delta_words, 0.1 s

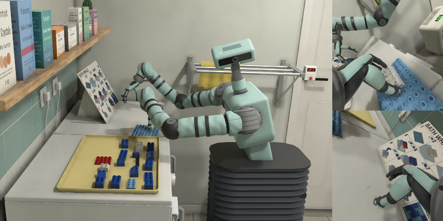R -182 601 2107, 1 100 0, -85 1 -53, 64, tips 13 1 104, 18 78 105, 3 78 105. L -57 647 1827, 0 100 0, -11 0 -99, 40, tips 13 -2 105, 12 -73 105, 6 -38 53. Base. Camera 1527, 1 30 95, 100 -4 0

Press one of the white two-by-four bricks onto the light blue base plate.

R right 0 open 1t499500500i500500500m500500500 L right 2 down 2 near 2 close 15t501480499i501519498m500500501 B500500500
